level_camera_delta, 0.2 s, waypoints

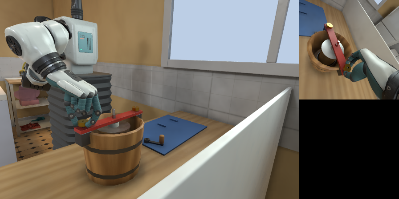R -170 165 415, 0 100 0, 100 0 5, 20, tips 15 27 124, 24 64 125, 6 62 125, -10 43 56, -22 42 51. Base. Camera 366, 1 23 97, 100 -4 0

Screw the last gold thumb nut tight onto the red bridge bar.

R500500501500519500485t499512497i500497499m500492497r500500500l500500500 B500500500
